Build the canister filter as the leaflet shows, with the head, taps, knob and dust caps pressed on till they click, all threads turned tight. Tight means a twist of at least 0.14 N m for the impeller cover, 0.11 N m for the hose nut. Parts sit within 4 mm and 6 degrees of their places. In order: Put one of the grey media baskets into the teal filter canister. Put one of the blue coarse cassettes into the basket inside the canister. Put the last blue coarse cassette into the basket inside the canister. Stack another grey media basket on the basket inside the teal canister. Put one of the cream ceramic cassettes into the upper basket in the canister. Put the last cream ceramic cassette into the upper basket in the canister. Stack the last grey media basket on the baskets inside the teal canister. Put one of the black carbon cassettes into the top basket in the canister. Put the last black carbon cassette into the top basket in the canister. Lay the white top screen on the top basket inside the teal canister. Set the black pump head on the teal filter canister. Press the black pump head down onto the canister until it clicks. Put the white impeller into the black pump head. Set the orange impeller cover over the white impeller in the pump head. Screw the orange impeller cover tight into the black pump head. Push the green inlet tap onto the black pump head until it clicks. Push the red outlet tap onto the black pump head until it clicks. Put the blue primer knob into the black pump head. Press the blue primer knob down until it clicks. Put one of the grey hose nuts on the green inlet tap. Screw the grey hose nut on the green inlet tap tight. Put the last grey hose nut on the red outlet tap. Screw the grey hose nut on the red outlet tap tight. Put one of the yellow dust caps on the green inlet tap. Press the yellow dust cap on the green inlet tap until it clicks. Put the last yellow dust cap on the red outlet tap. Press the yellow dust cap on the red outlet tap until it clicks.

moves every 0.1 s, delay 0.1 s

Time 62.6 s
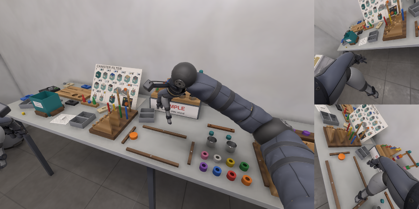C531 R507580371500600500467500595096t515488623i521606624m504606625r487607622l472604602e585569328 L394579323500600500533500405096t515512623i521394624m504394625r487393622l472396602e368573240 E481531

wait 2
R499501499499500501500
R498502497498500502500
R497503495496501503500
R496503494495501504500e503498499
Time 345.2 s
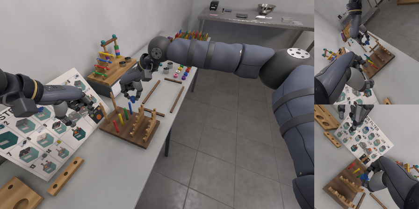C546 R476593353500600500402500518007t516533624i516564625m506545563r490543556l478542551e574544323 L442583319500600500443500418028t515483624i515423625m507456574r490460566l479461559e367566257 E494546

R499499499 B500500466
B500500473
L499499499 B500500481
R499500499 B500500488
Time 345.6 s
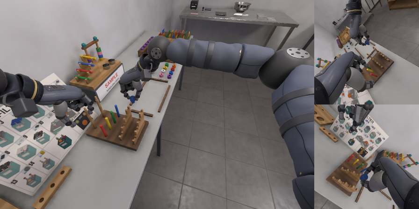C546 R476593352500600500402500518007t516533624i516564625m506545563r490543556l478542551e574544323 L442583319500600500443500418028t515483624i515423625m507456574r490460566l479461559e366566257 E494546

R498500499
B495500499
Rt500510497 B487500500
B477500500
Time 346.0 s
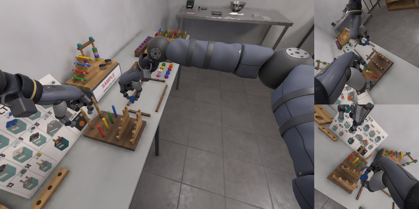C546 R476593352500600500402500518007t516533624i516564625m506545563r490543556l478542551e575544321 L442583319500600499443500418028t515483624i515423625m507456574r490460566l479461559e367566256 E494546

B467500500
B458500501
L500499496 B451500500
B444500500
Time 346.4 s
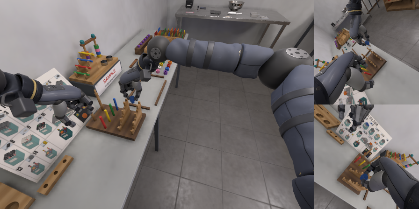C546 R476593352500600500402500518007t516533624i516564625m506545563r490543556l478542551e574544322 L441583319500600500443500418028t515483624i515423625m507456574r490460566l479461559e367566257 E494546

B439500500
B435500500
B433500500
B432500500
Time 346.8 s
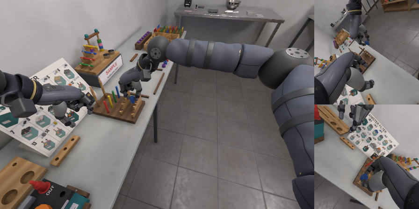C546 R476593352500600500402500518007t516533624i516564625m506545563r490543556l478542551e574544323 L441583319500600500443500418028t515483624i515423625m507456574r490460566l479461559e367566257 E494546

B434500500
B436500500
B440500500
B445500500
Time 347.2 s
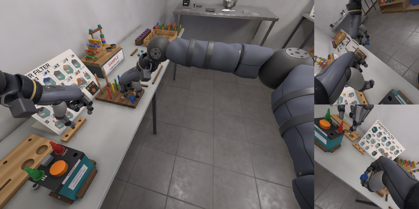C546 R476593352500600501402500518007t516533624i516564625m506545563r490543556l478542551e574544323 L441583319500600500443500418028t515483624i515423625m507456574r490460566l479461559e367566257 E494546

B452500500
B459500500
B468500500
B478500500
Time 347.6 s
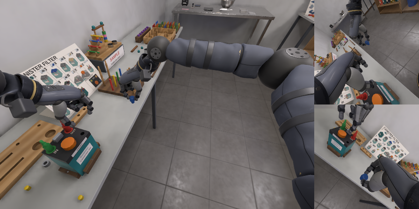C546 R476593353500600501402500518007t516533624i516564625m506545563r490543556l478542551e574544324 L441583319500600500443500418028t515483624i515423625m507456574r490460566l479461559e366566258 E494546

B488500500
B496500503
B500500514
B501500530
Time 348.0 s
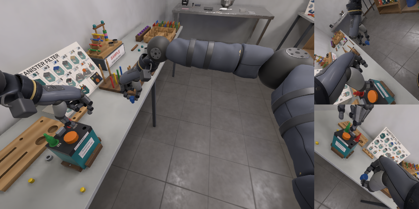C546 R476593352500600501402500518007t516533624i516564625m506545563r490543556l478542551e574544323 L441583319500600500443500418028t515483624i515423625m507456574r490460566l479461559e366566257 E494546

R498500499 B501500546
L497499497 B500500558
R497499498 B500500566
B500500568
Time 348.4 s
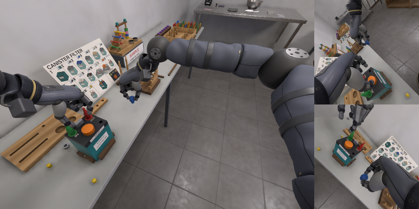C546 R475593352500600500402500518007t516533624i516564625m506545563r490543556l478542551e574544323 L441583319500600500443500418028t515483624i515423625m507456574r490460566l479461559e367566257 E494546

R500500500 B500500566
B500500560
B500500550
B500500536
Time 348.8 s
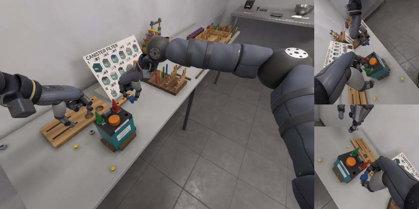C546 R475593352500600500402500518007t516533624i516564625m506545563r490543556l478542551e574544323 L441583319500600500443500418028t515483624i515423625m507456574r490460566l479461559e367566257 E494546

R502500500 L501500500 B500500520
hold
R504500501 L503500501
hold
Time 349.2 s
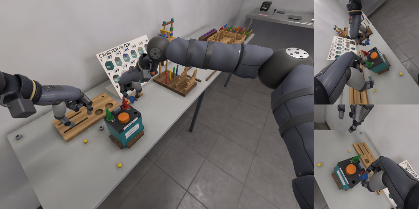C546 R476593352500600501402500518007t516533624i516564625m506545563r490543556l478542551e574544323 L441583319500600500443500418028t515483624i515423625m507456574r490460566l479461559e366566257 E494546

hold
hold
R498508499
R498518500
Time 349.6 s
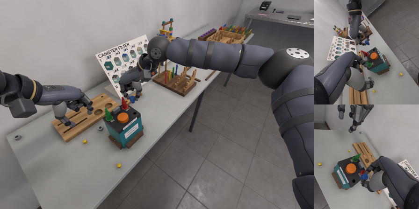C546 R476594352500600501402500518007t516533624i516564625m506545563r490543556l478542551e574544323 L441583319500600500443500418028t515483624i515423625m507456574r490460566l479461559e367566257 E494546

R499526500
R499528501
R499525500
R500518499
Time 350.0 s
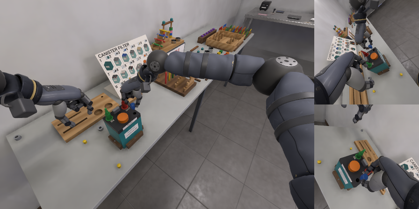C546 R475606352500600500402500518007t516533624i516564625m506545563r490543556l478542551e573551323 L441583319500600500443500418028t515483624i515423625m507456574r490460566l479461559e366566257 E494546

R500510499
hold
hold
hold
R500500500501500501500
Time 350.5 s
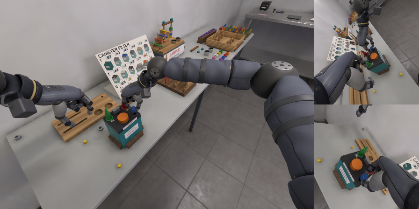C546 R475608352500600500402500518007t516533624i516564625m506545563r490543556l478542551e573552323 L441583319500600500443500418028t515483624i515423625m507456574r490460566l479461559e366566257 E494546

R501503500502500501500e504499499
R502505500502500501500e504500499
R502505500502500501500e504501499
R501506500e501503500
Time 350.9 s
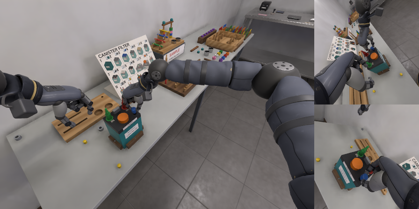C546 R475610352498600503402498518007t516533624i516564625m506545563r490543556l478542551e575552323 L441583319500600500443500418028t515483624i515423625m507456574r490460566l479461559e366566257 E494546

R500506500e500503500
R500506500e500503500
R500505500e500503500
R500505500e500502500
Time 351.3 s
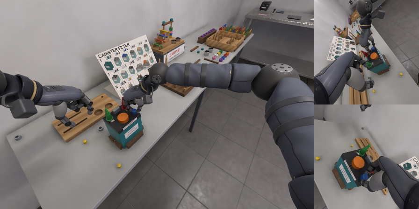C546 R475613353498600504402498518007t516533624i516564625m506545563r490543556l478542551e575554323 L441583319500600500443500418028t515483624i515423625m507456574r490460566l479461559e367566257 E494546

R500505500e500501500
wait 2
Rt500507498i501492498
Rt500502499i500498499
Rt500499500i500501500
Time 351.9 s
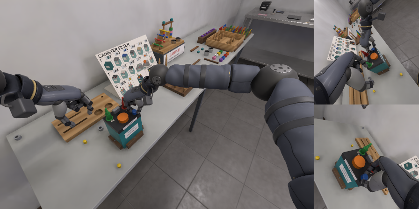C546 R475614353498600504402498518009t516531624i515565625m506545563r490543556l478542551e575554323 L441583319500600500443500418028t515483624i515423625m507456574r490460566l479461559e367566257 E494546

R500499500t500498500i500502500
R500493500498500500500t500497500i500503500
R500487500497500499500t500496500i500504500
R502488500498500499500t500495500i500503500m500500502r500499501l500499501
R504492500499500499500t500496500i500501500m500499506r500500503l501498504
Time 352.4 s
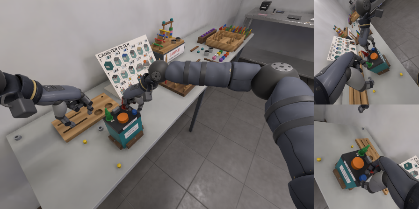C546 R476610352499600501402499518015t515527624i515569625m506544563r490543556l478542551e574552323 L441583319500600500443500418028t515483624i515423625m507456574r490460566l479461559e367566257 E494546

R511496498t500497500r500499504l500499503
R517500497499500500500m500500506r501497504l501498505
R513504498m500500503r500498506l500500503
R505506499m500500502r500499505l500500503
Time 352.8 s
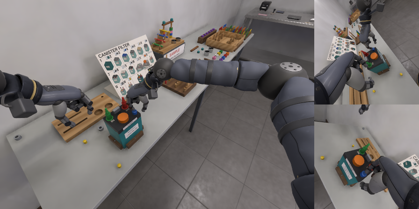C546 R481610352500600500402500518017t515525624i515569625m506544570r490540562l478540556e579553322 L441583319500600500443500418028t515483624i515423625m507456574r490460566l479461559e366566257 E494546

R500508500m500500502l500500502
R499512500m500500502r500500502
R500517500m500500502
R502520500i499503501m500500502l501500501
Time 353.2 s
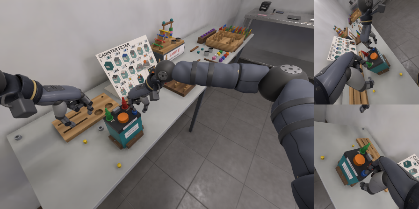C546 R480611353498600501402498518015t515524624i516566624m506543572r490540565l478540558e579554323 L441583319500600500443500418028t515483624i515423625m507456574r490460566l479461559e367566258 E494546

R503521499i499505502
R503521499i499506503e497502501
R503514500i499507503l500499501
R503506500i499508503
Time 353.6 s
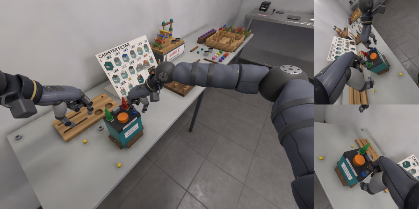C546 R480610353497600501402496518015t515524624i515566624m507543573r490540566l479540559e579553323 L441583319500600500443500418028t515483624i515423625m507456574r490460566l479461559e366566258 E494546

R503499500i500508503
R501493500i500507502
R499492500i500506501
R499495499i500498499
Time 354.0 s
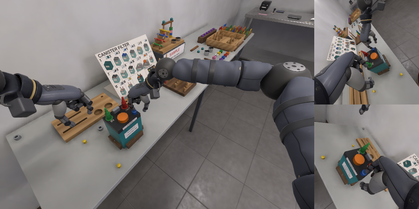C546 R481608351499600499402500518019t515524624i515574627m507543574r490540566l478539560e579551322 L441583319500600500443500418028t515483624i515423625m507456574r490460566l479461559e367566257 E494546

Ri500496498m500500501
hold
L499501501
L489506502500497500500t500495500i500505500
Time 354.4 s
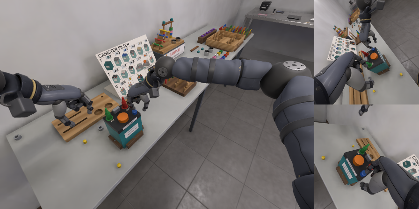C546 R481608351500600499402500518017t515524624i515570625m507543574r490540566l478539560e579551322 L441583319500600500443500418028t515483624i515423625m507456574r490460566l479461559e366566257 E494546

L477511504500494500500t500498500i500502500
L466515506500492500500t500495499i500505499
L458519508500491500500t500501500i500499500
L454521510500489500500t500501500
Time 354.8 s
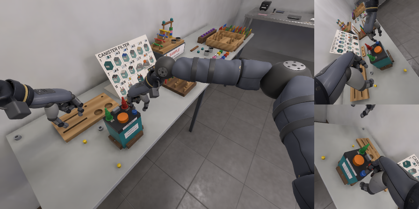C546 R481608352500600500402500518017t515524624i515570625m507543574r490540566l478539560e579551322 L428589322500600500453500412022t515479624i515428625m507456574r490460566l479461559e363563245 E494546

L453522510500488500500
L452522510500489500500
L452522509501489501500
L453521509501488501500
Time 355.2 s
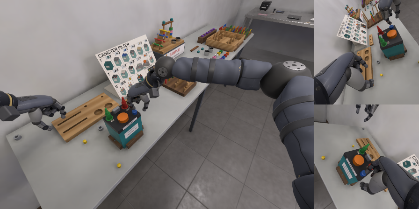C546 R481608352500600499402500518017t515524624i515570625m507543574r490540566l478539560e579551322 L406599326500600500469500405024t515481624i515426625m507456574r490460566l479461559e362557232 E494546

L453521510500488500500
L453522510500489500500
L452522510500489501500
L452522510500488501500
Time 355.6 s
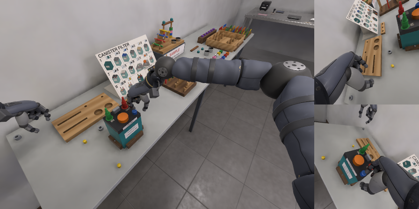C546 R481608352500600499402500518017t515524624i515570625m507543574r490540566l478539560e579551322 L385609330500600499486499401025t515481624i515426625m507456574r490460566l479461559e362556229 E494546

L453522510501488500500
L453522509501489500500
L453522510500489501500
L453522510500488501500
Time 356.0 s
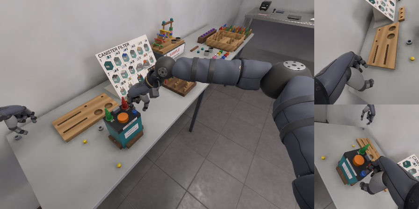C546 R481608352500600500402500518017t515524624i515570625m507543574r490540566l478539560e579551322 L364618335500600500503500400025t515481624i515426625m507456574r490460566l479461559e362559232 E494546

L453522510500488500500
L453521510500489500500
L453521510500489501500e503514519
L453521510501489501500e504516522
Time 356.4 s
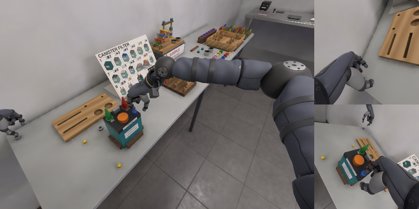C546 R481608352500600500402500518017t515524624i515570625m507543574r490540566l478539560e579551322 L343628339501600499520499402025t515481624i515426625m507456574r490460566l479461559e363566238 E494546

L454521510501489501500
L461524509500490501500
L470526508500492501500
L483526505
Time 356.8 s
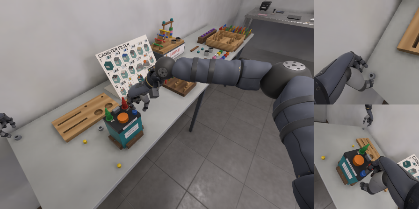C546 R481608351500600500402500518017t515524624i515570625m507543574r490540566l478539560e579551322 L326639342501600500534499406025t515481624i515426625m507456574r490460566l479461559e366574249 E494546

L495522502
L500513500
hold
L500499501500499500500
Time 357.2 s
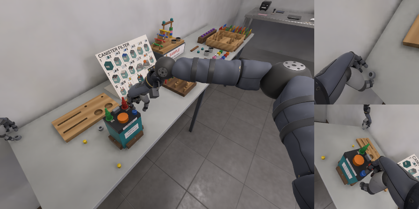C546 R481608352500600500402500518017t515524624i515570625m507543574r490540566l478539560e579551322 L325646342500600500535500406025t515481624i515426625m507456574r490460566l479461559e368578252 E494546

L500499501
hold
L500501500
L498508500
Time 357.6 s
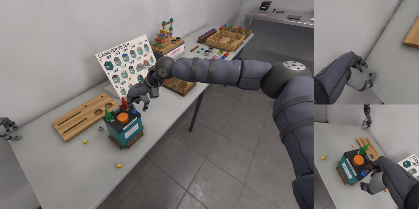C546 R481608351500600499402500518017t515524624i515570625m507543574r490540566l478539560e579551322 L324646343500600500536500407025t515481624i515426625m507456574r490460566l479461559e368578252 E494546

L497514500
L498515500
L500512500
L500506500
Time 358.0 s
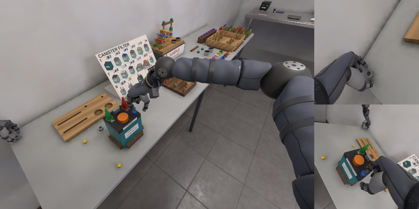C546 R481608351500600499402500518017t515524624i515570625m507543574r490540566l478539560e579551322 L324652343500600500536499407025t515481624i515426625m507456574r490460566l479461559e370581254 E494546

hold
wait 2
Lt500496500i500504500
Li500505500
Lt500496500i500505500
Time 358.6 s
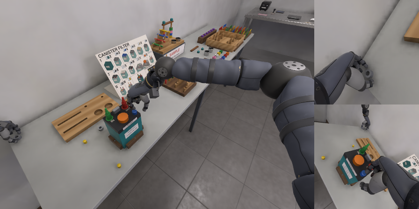C546 R481608352500600499402500518017t515524624i515570625m507543574r490540566l478539560e579551322 L324652343500600500536500407022t515479624i515427626m507456574r490460566l479461559e370581255 E494546

Lt500496500i500505500
Li500505500
Lt500497500i500505500
Lt500497500i500505500
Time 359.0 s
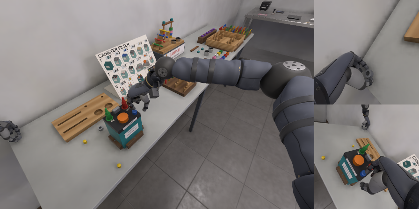C546 R481608352500600499402500518017t515524624i515570625m507543574r490540566l478539560e579551322 L323652343500600500536500407015t515475624i515433626m507456574r490460566l479461559e370581255 E494546

Lt500497500i500505500
Lt500501500i500502500
Lt500496499i500505498
Lt500491498i501509497m500500497r500500498l500499498
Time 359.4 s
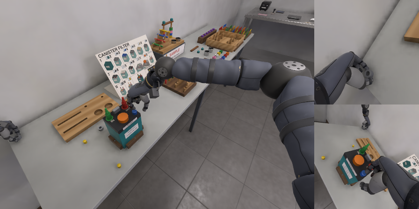C546 R481608352500600499402500518017t515524624i515570625m507543574r490540566l478539560e579551322 L323652343500600500536500407013t515474624i515437626m507456574r490460566l479461559e370581255 E494546

Lt501488497i502511496r500500497l501500497
L501498500i502510497m500500497l501499497
L502488500t501488497m500500497r500500497l501499498
L505477500m500500497r500500497l501500498
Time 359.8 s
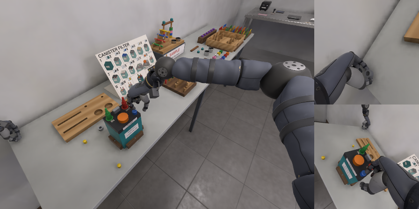C546 R481608351500600499402500518017t515524624i515570625m507543574r490540566l478539560e579551322 L324650343500600500536500407011t515473624i516438625m507456570r490460563l479460556e369580254 E494546

L517470500m500500497l500500498
L532469500m500500497r500500497l500500498
L543473500
L547477501500501500500m500500497r500499497l500499498
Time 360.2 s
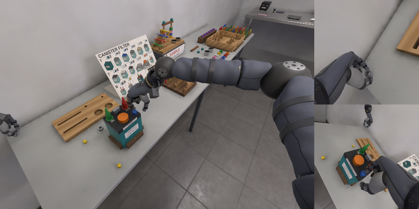C546 R481608352500600499402500518017t515524624i515570625m507543574r490540566l478539560e579551322 L336637343500600500536500407011t515473624i516438625m507456567r490460559l479460554e365572245 E494546

L549478501
L550479501m500500497l500499498
L549478501i501510497m500499498r500499499e498491496
L549478502e499494500
